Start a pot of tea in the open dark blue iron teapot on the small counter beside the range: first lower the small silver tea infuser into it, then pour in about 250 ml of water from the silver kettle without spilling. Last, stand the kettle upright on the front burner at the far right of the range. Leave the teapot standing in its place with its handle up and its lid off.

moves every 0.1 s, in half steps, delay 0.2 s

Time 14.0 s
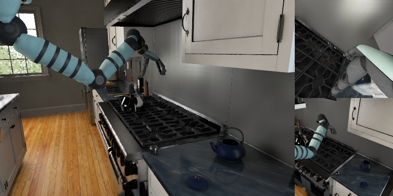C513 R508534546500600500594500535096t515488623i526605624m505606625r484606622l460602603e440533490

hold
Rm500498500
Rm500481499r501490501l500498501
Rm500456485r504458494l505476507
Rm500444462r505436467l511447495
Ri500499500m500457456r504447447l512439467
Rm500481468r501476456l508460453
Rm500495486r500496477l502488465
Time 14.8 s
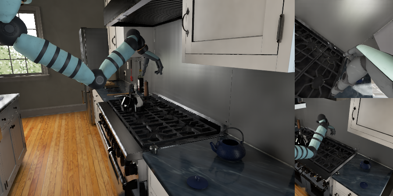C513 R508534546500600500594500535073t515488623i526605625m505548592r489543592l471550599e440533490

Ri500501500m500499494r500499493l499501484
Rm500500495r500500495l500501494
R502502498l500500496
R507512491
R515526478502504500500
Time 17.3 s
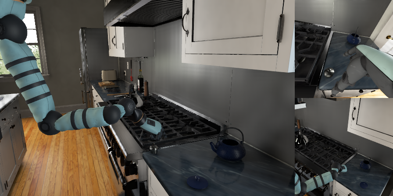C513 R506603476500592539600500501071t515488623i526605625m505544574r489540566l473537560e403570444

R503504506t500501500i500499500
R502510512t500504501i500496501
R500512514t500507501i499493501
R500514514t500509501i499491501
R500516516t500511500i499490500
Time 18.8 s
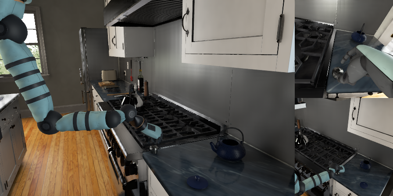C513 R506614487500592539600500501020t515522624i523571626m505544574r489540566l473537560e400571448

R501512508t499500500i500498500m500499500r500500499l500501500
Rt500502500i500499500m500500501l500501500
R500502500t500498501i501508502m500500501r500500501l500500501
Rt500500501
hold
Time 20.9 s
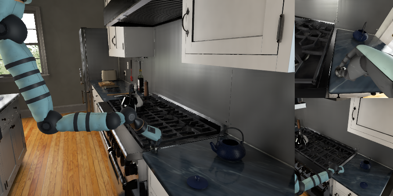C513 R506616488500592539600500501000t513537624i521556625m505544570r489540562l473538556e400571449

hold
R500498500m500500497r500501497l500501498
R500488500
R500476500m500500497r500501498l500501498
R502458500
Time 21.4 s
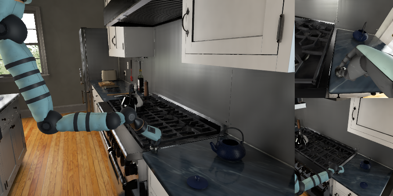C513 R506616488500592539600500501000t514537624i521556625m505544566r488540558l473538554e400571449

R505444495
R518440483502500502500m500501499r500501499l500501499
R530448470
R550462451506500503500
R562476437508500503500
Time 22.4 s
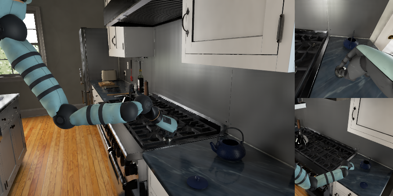C513 R526596469497588547600502502000t514537624i521556625m505545563r488542556l472540551e427558436

R551486447506500501500
R537490463504500501500
R523494477
R511498490t505513496r500501500l500501499
hold
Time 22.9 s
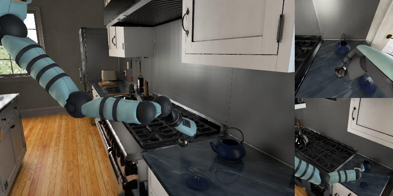C513 R540593455495585553600504502000t514537624i521556625m505545563r488542556l472540551e440545427

hold
R500498500
B501500500
R500500500 B507498500
B519494500
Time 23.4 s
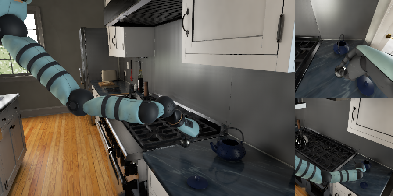C513 R541592454495585553600504502000t515536624i521556625m505545563r488543556l472541551e441545427

B532490500
B543487500
B551484500
B557482500
B558482500
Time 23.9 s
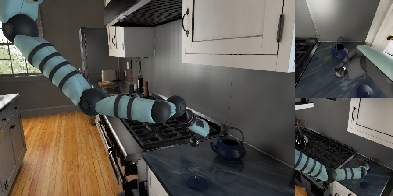C513 R557592455495585553600504502000t515536624i521556625m505545563r488543556l472541550e460545428

B556483500
B551485500
B544487500
B533490500
B520494500
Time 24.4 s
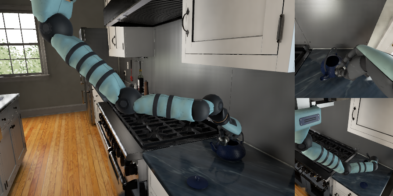C513 R589592457495585553600504502000t515536624i521556625m505545563r488543556l472541550e490545430

hold
hold
hold
hold
hold
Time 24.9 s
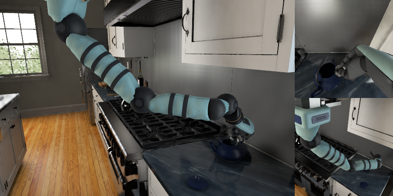C513 R596592457495585553600504502000t516537624i521556625m505545563r488543556l472541550e495545431

hold
R501502506
R502504514
R504506526
R505506534
R505508540500502500500
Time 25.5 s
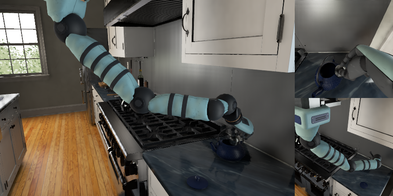C513 R596593459495585553600504502000t516537624i521556625m505545563r488543556l472541550e496545432

R505510540
R505514538
R504516532500502498500
R503522522497502496500t502513496
R502526514495502497500
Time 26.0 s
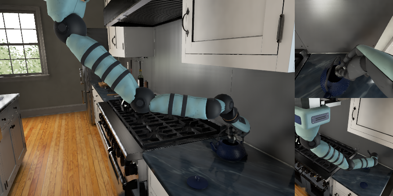C513 R598596470496585553600504501000t516537624i521556625m505545563r488543556l472541550e495547438

R503528508495502495500
R501528508495500495500
R499528510493500495500
R503524510491502493500
R501526508489502493500
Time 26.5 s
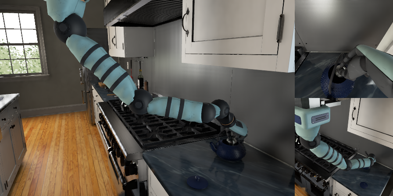C513 R598603473499587549600500500000t514537624i521556625m505545563r488543556l472541550e493550442

R501524508489502493500
R503520506487502496500
R501520506485502496500
R501518506485502496500
R499516506486502498500
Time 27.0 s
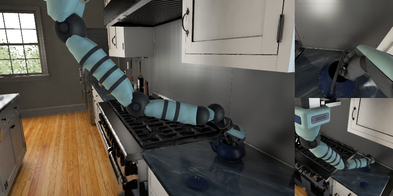C513 R599610475505592540600495499000t514537624i521556625m505545563r488543556l472541550e489553447

R501510504488502498500
R500510502492500497500
R500506500496500499500
hold
hold
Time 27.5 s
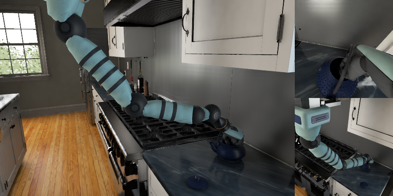C513 R599614475507595530600493499000t514537624i521556625m505545563r488543556l472541550e488554450

hold
R500500500t503510497i499490496
Rt501503499i500497499
Rt500499500i500501500
hold
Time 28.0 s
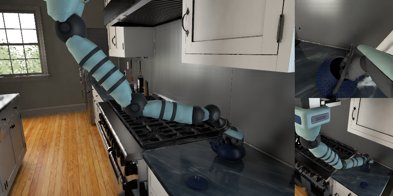C513 R599614475507595530600493499000t514536624i521556625m505545563r488543556l472541550e488554450

Rt500499500i500501500
hold
Rt500497500i500503500
Rt501495500i501505500m500499503r500499503l500499502
Rm500500506r500499505l501498505
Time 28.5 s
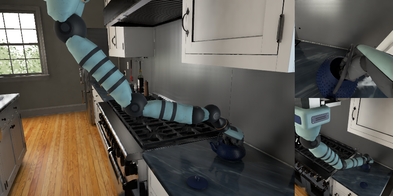C513 R599614475507595530600493499002t514534624i521559625m505545563r488543556l472541550e488554450

Rm500500506r500499505l501498506
Rm500500506r500499505l501498506
R500496498504500501500m500499505r500499505l500499504
R499490496508500503500m500499504r500499504
R499480494517498504500r500499503l500500501
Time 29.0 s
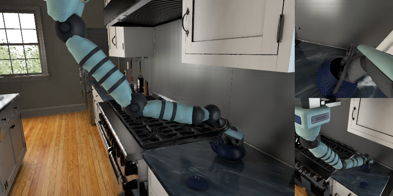C513 R599613475507595531600493499008t515530624i522563626m505544571r489541563l473538558e488554450

R499474494521498503500l500500501
R498470488521498505500m500500501
R496468488519498509500
R498464486515498508500
R499464490511498507500
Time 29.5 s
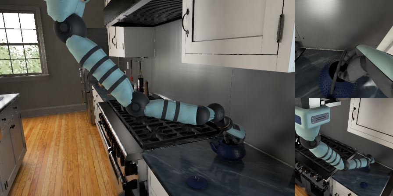C513 R598606474502589546600498499008t515530624i522563626m505543574r489540566l473538559e491551443

R499464490507498507500
R500464486505498507500
R501468478505498505500
R500476468
R499480450
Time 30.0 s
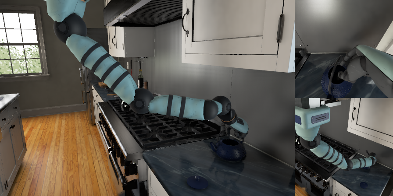C513 R598596470496585552600504501008t515530624i522563626m505543574r489540566l473538559e495547438

R499478437500500498500
R499470432497504494500
R497462436495506491500
R497460446494506489500
R498464456494506489500
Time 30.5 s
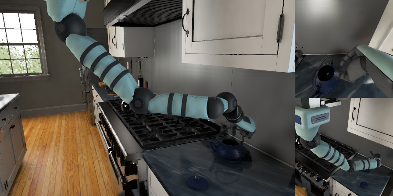C513 R598588454501586551600500498008t515530624i522563626m505543574r489540566l473538559e494546430

R498476470495506493500
R499484480497504494500
hold
hold
hold
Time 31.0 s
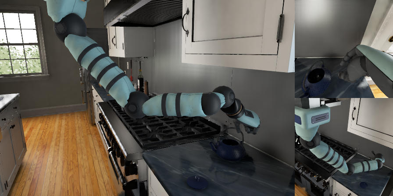C513 R598582446509588547600493494008t515530624i522563626m505543574r489540566l473538559e491549428

R500500500
hold
Rt515505500i501513502m500500506r500500501
Rt538522492i504541498m500511531r500499516l500499506
Rt549541477i506563485m500553551r499526547l499507528
Rt536554462i507561474m500597530r494577547l492543544
Rt504556457m500599496r492598519l484579524
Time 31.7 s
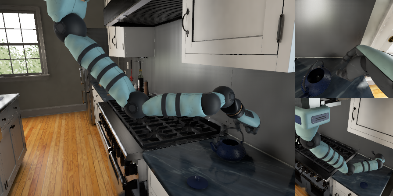C513 R598582446509588547600493494012t541540622i524589627m505546594r489538575l473537563e491549428

Ri502517485r493577489l484577497
Rt491515489i501508492m500516488r496536481l492539487
Rt496503498i500496502m500497502r499512489l498510492
R500500500t502498501i497473513m500477513r501495503l500498502
Rt504497502i495452510m500456512r503468513l503485507
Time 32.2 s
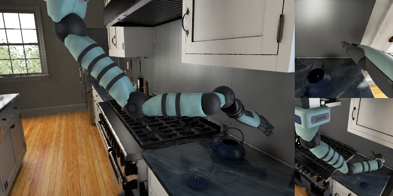C513 R598582446509588547600493494029t559601576i530641599m505649606r480640602l457616591e491549428

Rt505495503i495451502m500447502r505450509l507466507
Ri497467493m500458493r505449499l509458499
Ri499485494m500478492l506471495
Rl503487495
Rr500495497l501495497
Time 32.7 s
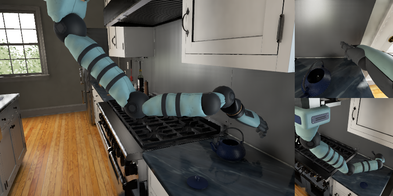C513 R598582446509588547600493494000t564596579i524583607m505588613r485587610l465577596e491549428

R500500502
R496498513
R490496528498502498500
R479494551497502496500
R470492573497502494500
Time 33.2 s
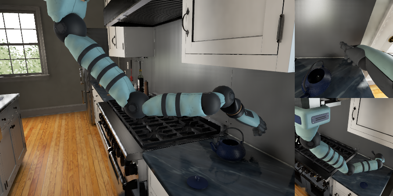C513 R597582448510588547600492494000t564596579i524581605m505584611r486578605l467569591e490550430

R464490588497504494500
R461488598497504492500
R459486600495504493500
R460488602495504493500
R462488602497504492500
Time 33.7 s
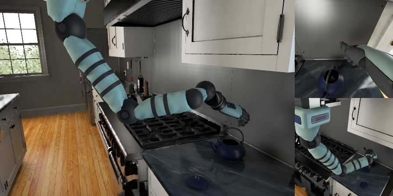C513 R588579470516588544599486491000t564596579i524580605m505584611r486578605l467569591e477561444

R461488600497504492500
R462488594497504492500
R464490588497504494500
R467490583497506494500
R467490583497506492500
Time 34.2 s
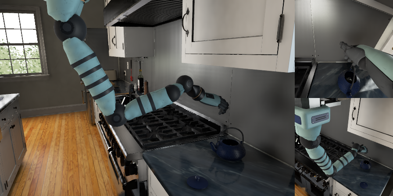C513 R578576497523589540597480488000t564596579i524580605m505584611r486578605l467569591e464567458

R465490586495504493500
R464488590495504493500
R463488598495506493500
R459490600495506495500
R460488602495506495500
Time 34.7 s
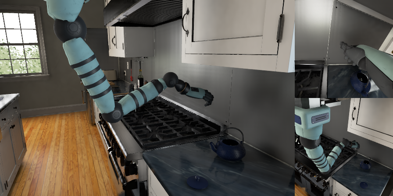C513 R569573521531588536595473485000t564596579i524580605m505584611r486578605l467569591e460566473

R461486600495506493500
R461486600495504493500
R461488600495504493500
R460488602497504492500
R460486602497504492500
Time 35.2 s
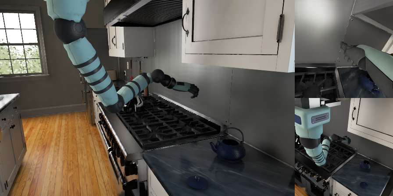C513 R558569548538587531592466482000t564596579i524580605m505584611r486578605l467569591e459559492

R461488598495506495500
R464488590495504495500
R470490575497502494500
R479494551499502496500
R488496532500502498500
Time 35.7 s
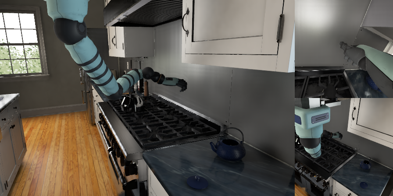C513 R548566575545585526589459479000t564596579i524580605m505584611r486578605l467569591e455547511

R494498515
hold
R500500500
hold
B499501500
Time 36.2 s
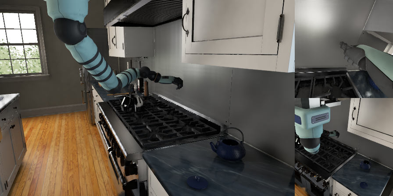C513 R545565581547585525588458478000t564596579i524580605m505584611r486578605l467569591e455544514

B498505500
B495512500
B492520500
B489527500
B486534500
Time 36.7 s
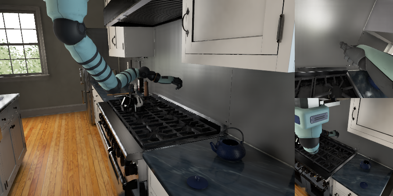C513 R543565583547585525588458478000t564596579i524580605m505584611r486578605l467569591e451544518

B483540500
B481546500
B479551500
B477555500
B476559500
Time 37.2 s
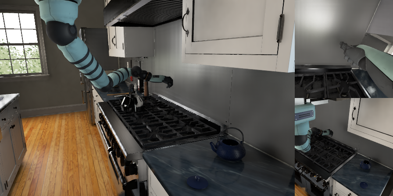C513 R527565600547585525588458478000t564596579i524580605m505584611r486578605l467569591e434544536

B475562500
B474563500
B473564500
B473565500
B474564500
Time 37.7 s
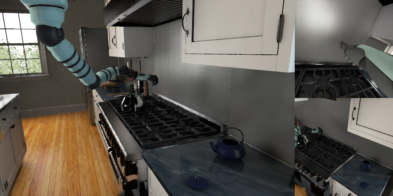C513 R502565627547585525588458478000t564596579i524580605m505584611r486578605l467569591e409544563

B475562500
B475559500
B476556500
B478553500
B481548500
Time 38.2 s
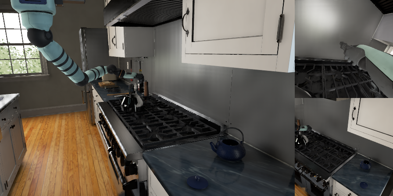C513 R477565654547585525588458478000t564596579i524580605m505584611r486578605l467569591e384544590

B483542500
B485535501
B488529501
B491523500
B494515499
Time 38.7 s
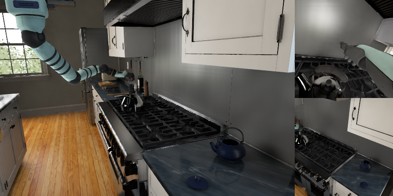C513 R459565673547585525588458478000t564596579i524580605m505584611r486578605l467569591e368544607

B497507500
hold
hold
hold
hold
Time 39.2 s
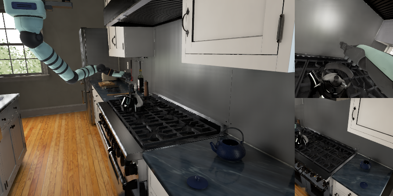C513 R455565677547585525588458478000t564596579i524580605m505584611r486578605l467569591e365544611

R502500500
R508502499
R516506500
R530510500
R544516500
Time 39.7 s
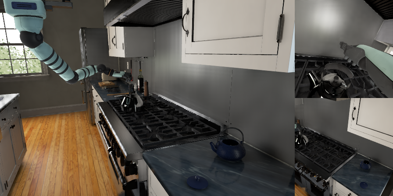C513 R457566677547585525588458479000t564596579i524580605m505584611r486578605l467569591e366544610

R553520501
R551524503
R535534507
R516540512
R500542514
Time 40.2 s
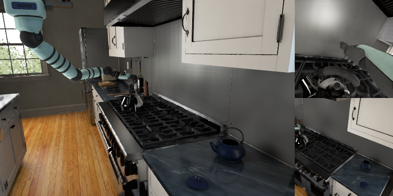C513 R469572678547585525588458478000t564596579i524580605m505584611r486578605l467569591e373539611

R496538513
R494532513
R493526509
R495520507
R497514505
